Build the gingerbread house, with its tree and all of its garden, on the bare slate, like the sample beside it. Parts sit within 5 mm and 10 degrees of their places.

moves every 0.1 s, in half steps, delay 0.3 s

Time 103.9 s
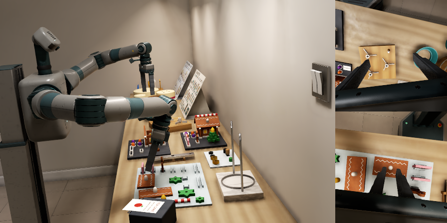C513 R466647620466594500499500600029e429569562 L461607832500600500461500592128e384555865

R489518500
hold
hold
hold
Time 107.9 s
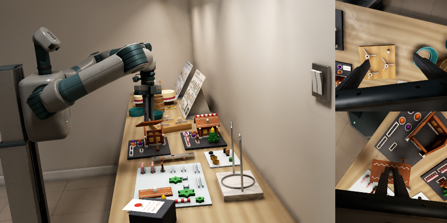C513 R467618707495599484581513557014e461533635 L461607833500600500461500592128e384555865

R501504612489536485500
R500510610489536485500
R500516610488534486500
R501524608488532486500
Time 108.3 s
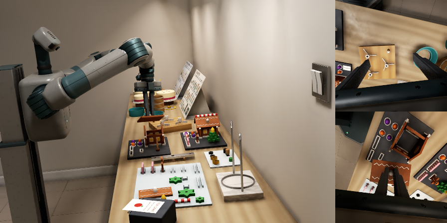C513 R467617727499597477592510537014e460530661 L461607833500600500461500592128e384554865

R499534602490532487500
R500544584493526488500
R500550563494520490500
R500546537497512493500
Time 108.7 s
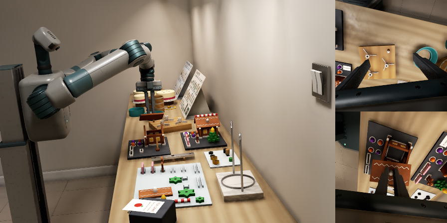C513 R468622746501595469598504517014e455535685 L461607833500600500461500592128e384554864

R498534516
R499518503
R499506498
hold
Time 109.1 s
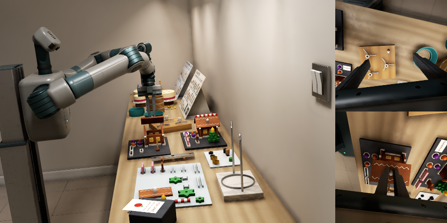C513 R468630755502594466600500507014e452543697 L461607833500600500461500592128e384554864

hold
hold
hold
hold
R498498496e496500506
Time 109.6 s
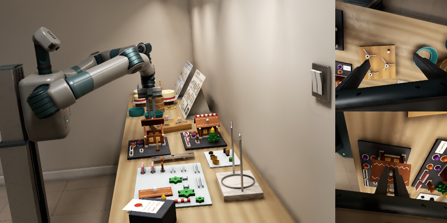C513 R468631755502594466600500507014e452543697 L461607833500600500461500592128e384554864

hold
hold
hold
R497506488
R499514481497502499500
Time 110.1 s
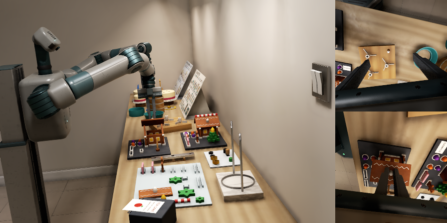C513 R468631755502594466600500507014e452542697 L461607833500600500461500592128e384554864

R499520477
R500520480
R499518487
R498516494
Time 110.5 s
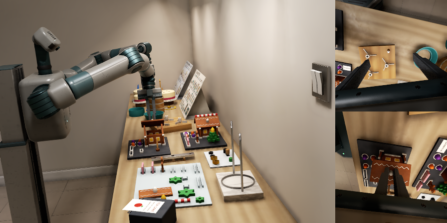C513 R468633753502594465600500507014e452543696 L461607833500600500461500592128e384554864

hold
hold
hold
hold
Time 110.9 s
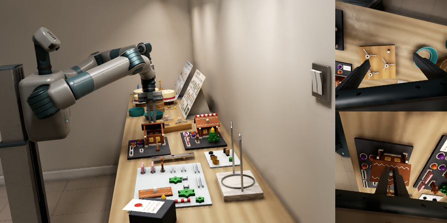C513 R468636752502594465600500507014e453544696 L461607833500600500461500592128e384554864

R498498496500500500514
hold
hold
hold
R498490501
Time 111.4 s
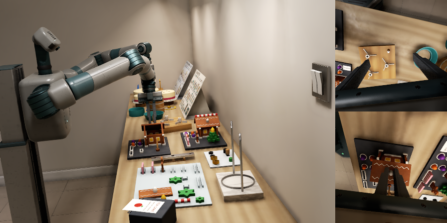C513 R468636752502594465600500507028e453545696 L461607833500600500461500592128e384554864

R499476507
R497462508
R496452502502498499500
R496452476
R501458441504500500500
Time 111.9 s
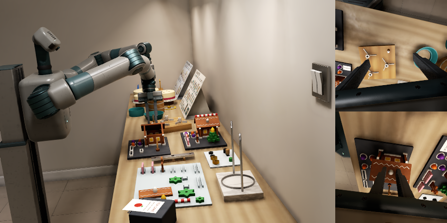C513 R468634752502594465600500506028e453543696 L461607833500600500461500592128e384554864

R503468408507500501500
R504478384507500501500e529456382
R502488374507500501500
R500494370507500501500
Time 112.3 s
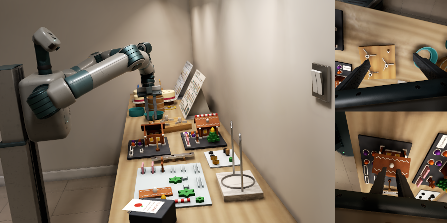C513 R468627747503594467600499507028e455536686 L461607833500600500461500592128e384554864

R502498369507500501500
R501502367507500501500
R503504367507500501500e506490363
R501506367507500501500e500494364
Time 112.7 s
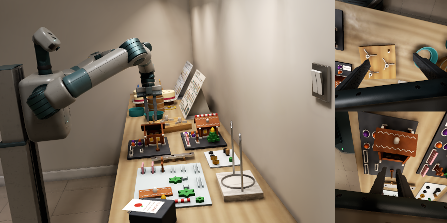C513 R469625726503596471600499508028e459530663 L461607832500600500461500592128e384554864

R502508369507500501500e493498362
R502510369507500501500e488506362
R504510368507500501500e481512361
R502512369507500501500e472514360
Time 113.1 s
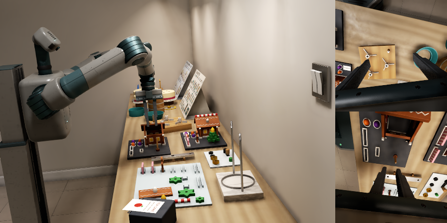C513 R470626701502597477600499508028e459528638 L461607832500600500461500592128e384554865

R501512367507500501500
R502514369507500501500
R502514369507500501500
R502514369507500501500e444534370
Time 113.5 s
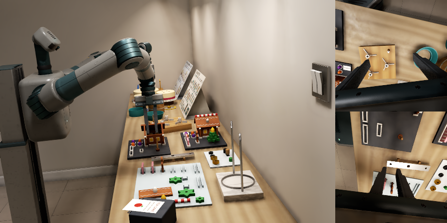C513 R471629678502598482600500508028e454530613 L461607832500600500461500592128e384555865

R502516369507500501500e434534373
R502516369507500501500e430544378
R502518369507500501500e424566375
R502518369506500500500e422576385
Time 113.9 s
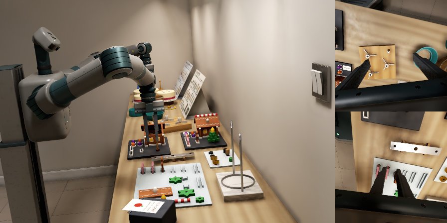C513 R471631658501599486600500508028e444536589 L461607832500600500461500592128e384555865

R502520369506500500500e415570394
R502520369506500500500e412560409
R503520371507500501500
R503522371506500500500e411566426
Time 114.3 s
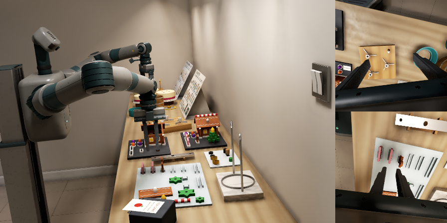C513 R472634636501600491600500508028e430547567 L461607832500600500461500592128e384555865

R504522373506500500500e416566438
R502524374506500500500
R502524384504500500500
R501522402504498500500
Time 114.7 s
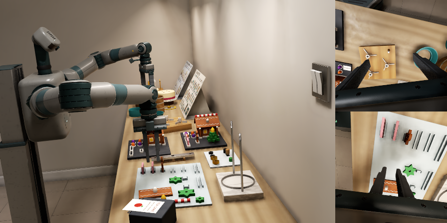C513 R473638614500600496600500508028e414558553 L461607832500600500461500592128e384555865

R501520428
R500516452502500499500
R500510474
R499504487
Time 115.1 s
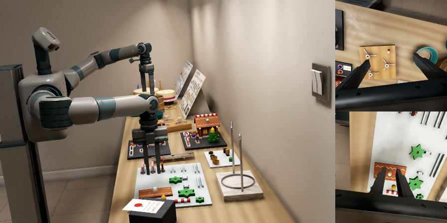C513 R473642594500600500600500509028e402566547 L461607832500600500461500592128e384555865

hold
hold
hold
hold
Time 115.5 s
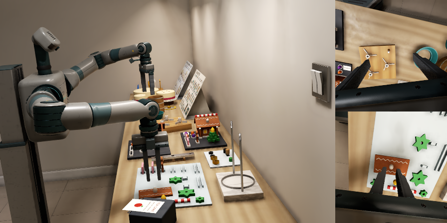C513 R474644589500600500600500509028e401567546 L461607832500600500461500592128e384555864

hold
R499498503
hold
R499498503
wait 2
R499514503
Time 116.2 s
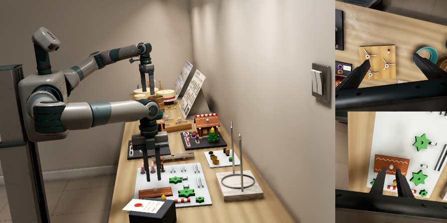C513 R474644590500600500600500509028e401567546 L461607832500600500461500592128e384555864

R500530504
R499548503
R499556503
R498550501500500500500
R498536501
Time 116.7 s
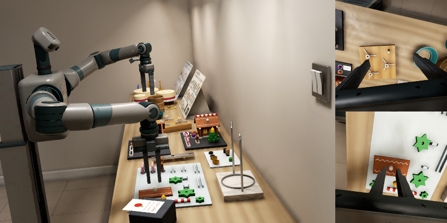C513 R474649590500600500600500509028e402568547 L461607832500600500461500592128e384555864

hold
R498506501
hold
hold
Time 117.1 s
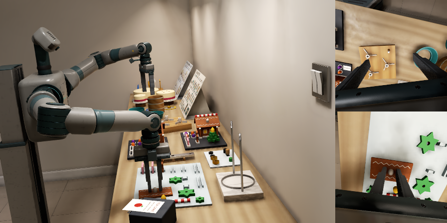C513 R474656590500600500600500509028e403569547 L461607832500600500461500592128e384555864

hold
R497498499500500500497
hold
R497498499500500500497
R498498501
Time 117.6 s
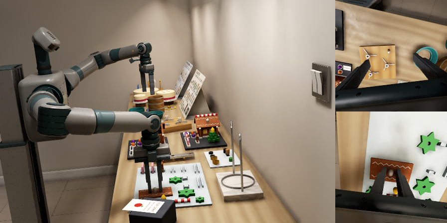C513 R474656590500600500600500509025e403569547 L461607832500600500461500592128e384555865

R498498501500500500497
hold
R498498501500500500497
hold
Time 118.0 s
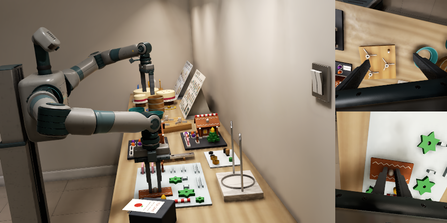C513 R474656590500600500600500509019e403569547 L461607832500600500461500592128e384555865

R498498501500500500497
hold
R498496501
R499482503
R498462510
R497442536504500500500
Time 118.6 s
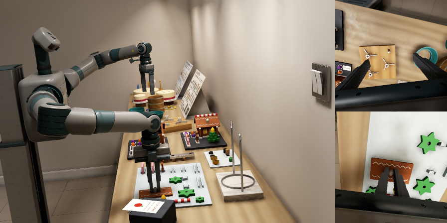C513 R474656590500600500600500509015e403569547 L461607832500600500461500592128e384555864

R497428566509500501500
R497428597513500501500
R494436617518500501500e542470522
R494448630519500503500e550466527
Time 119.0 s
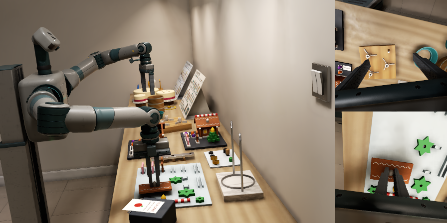C513 R474648595500600502600500509015e404568548 L461607832500600500461500592128e384555864

R491456636520500502500e554466532
R493464639520500502500
R494468641522500502500
R494474641522502502500
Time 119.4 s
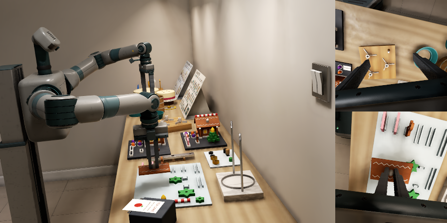C513 R473639617499599512600500509015e411562552 L461607832500600500461500592128e384555864

R494476643522502502500e564478545
R493480644522500502500e566478550
R493480644522500500500e569480556
R493482644522500500500e567486557
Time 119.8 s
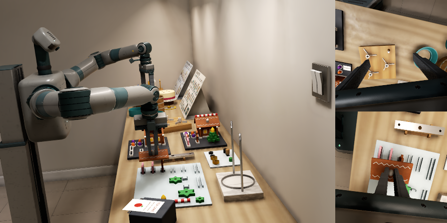C513 R472634641498597524600500508015e422558558 L461607832500600500461500592128e384555864

R494484643522502502500e569490562
R494488643522500502500e568494565
R494488643522500502500e568496569
R494490643522500502500
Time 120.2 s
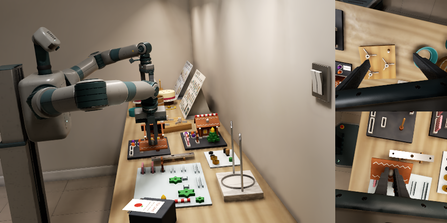C513 R471631666497593535600500508015e433555568 L461607832500600500461500592128e384554865

R494490643522500502500
R494492643522500502500
R494494643522502502500e562508587
R496496642523502499500
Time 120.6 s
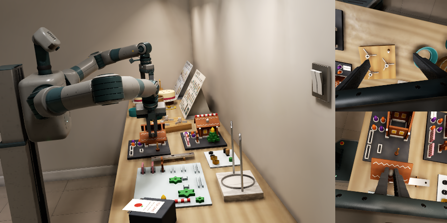C513 R471630691496588546600501508015e445554581 L461607832500600500461500592128e384555865

R497498638522502500500
R497502623520500500500
R496504601517500499500
R499506570513500499500
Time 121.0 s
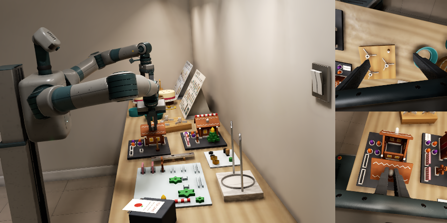C513 R470629715495582557600500507015e455555596 L461607833500600500461500592128e384555865

R497506545e517512530
R498504520506502500500e508506520
hold
hold
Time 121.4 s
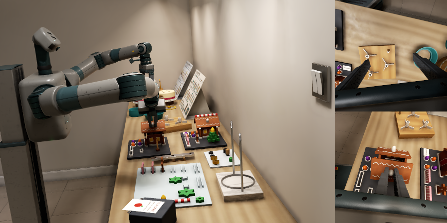C513 R470630730495578563600500508015e461558606 L461607833500600500461500592128e384555865

hold
hold
R499498498
R500498496
hold
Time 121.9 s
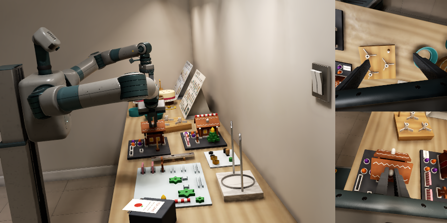C513 R469631731495577564600500507015e461558606 L461607833500600500461500592128e384555865

hold
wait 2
R497504503504498500500
R498512510508498499500
R497520514509498501500
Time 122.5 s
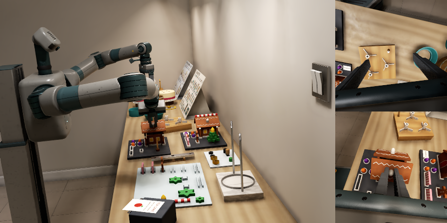C513 R470631731496577564600500507015e461558606 L461607833500600500461500592128e384555865

R496522517506500500500
R496520512
R496518506502500499500
hold
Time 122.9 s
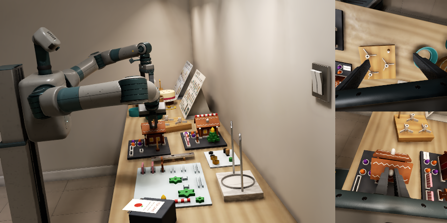C513 R470634733495574567600500508015e462562606 L461607832500600500461500592128e384555865

R497504497
hold
hold
hold
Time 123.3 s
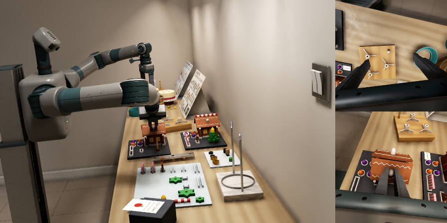C513 R469636734495573568600500508015e462564607 L461607832500600500461500592128e384555865

hold
R497500499500500500512
hold
hold
hold
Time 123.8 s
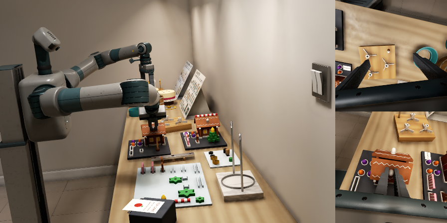C513 R469636734495573568600500508019e462564607 L461607833500600500461500592128e384555865

R500492494
R499482483
R500468474
R500456470500502500500
R503454460498506501500
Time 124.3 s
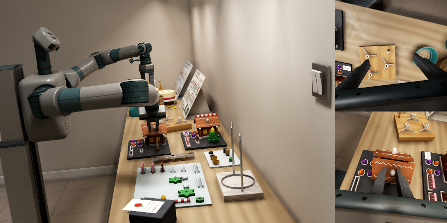C513 R469635733495574568600500508027e462564606 L461607833500600500461500592128e384555865

R506460441493514505500
R511468417490522508500e464468439
R514478397489528511500e454470426
R515488385488530512500e448474422
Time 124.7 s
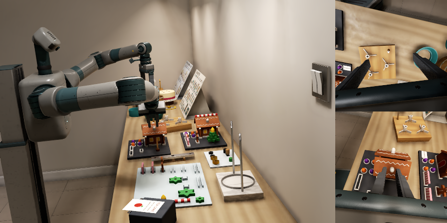C513 R470628727497574567600501504027e458560600 L461607833500600500461500592128e384555865

R516496381488532512500e445480425
R517502378488532512500
R517504378486532512500
R517506378486532512500
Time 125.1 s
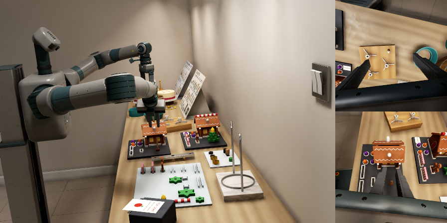C513 R473626708503579562599507486027e449555586 L461607832500600500461500592128e384555865

R515508379486532512500e444498439
R515510379486532512500e443498441
R515512379486532512500e442498444
R515512379486534512500
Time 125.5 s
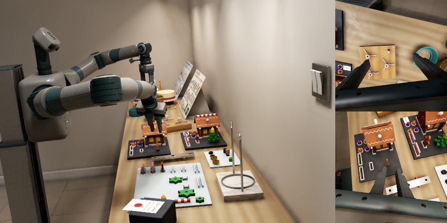C513 R476627687508584554593512467027e439554573 L461607832500600500461500592128e384555865

R515512379486534512500
R515514379486532512500
R513516380486532512500
R512516378485532511500e454508467
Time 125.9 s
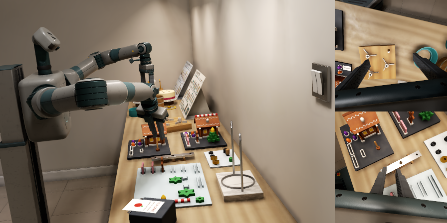C513 R479629666512588545584516448027e428555564 L461607832500600500461500592128e384555865

R512516378485532511500
R515516379485534511500
R513518380486534512500
R513518380486532512500
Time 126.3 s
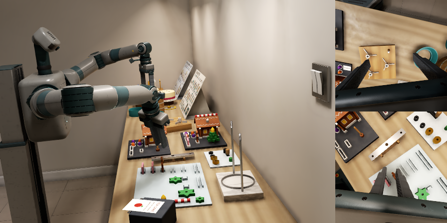C513 R482632645513592536571516431027e419557556 L461607832500600500461500592128e384554865

R512518378486532512500e468510481
R512518378485532511500e472508484
R513518380485532511500e478506488
R511520381486532512500e483510490
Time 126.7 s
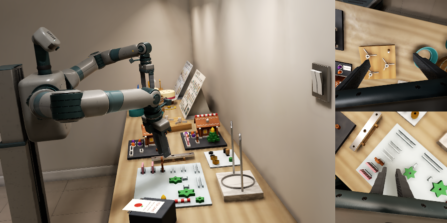C513 R484636624512596526555515418027e412561552 L461607832500600500461500592128e384555865

R511520381486534512500e489508494
R511520381486534512500
R511522381485532511500
R509522381485532511500
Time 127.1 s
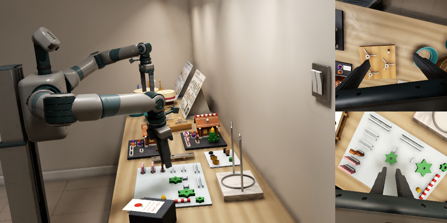C513 R487639603509598516537512408027e408562550 L461607832500600500461500592128e384554865

R510524383485532511500
R509522392487530510500
R507522408489524509500
R504518431492518506500
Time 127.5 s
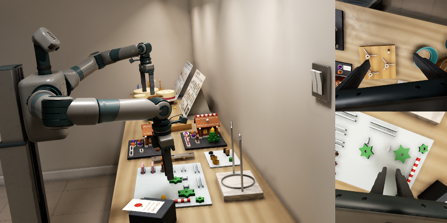C513 R489643583504600507517506402027e407564549 L461607832500600500461500592128e384555865

R501516456493512505500
R501510476
R500504489
R498500496497502499500
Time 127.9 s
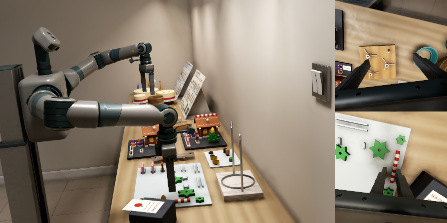C513 R490647569500600501504501400027e408565550 L461607832500600500461500592128e384555865

hold
hold
hold
hold
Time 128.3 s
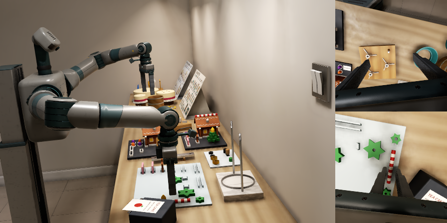C513 R490648568500600500503500400027e408565550 L461607832500600500461500592128e384555865

hold
hold
R497498503
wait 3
R497510499
R497524499
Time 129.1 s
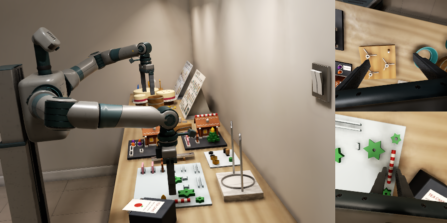C513 R490648568500600500503500400027e408565550 L461607832500600500461500592128e384555865

R497540499
R497546499
R498540501
R498528501
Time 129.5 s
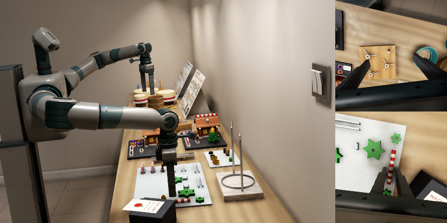C513 R490652568500600500503500400027e409566550 L461607832500600500461500592128e384555865

R498514501
hold
hold
hold
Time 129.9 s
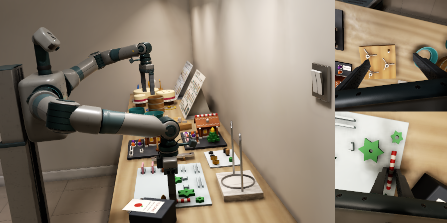C513 R490658568500600500503500400027e410568550 L461607832500600500461500592128e384555864

R498498501500498500497
hold
R498498501500500500497
hold
R500496500500500500497
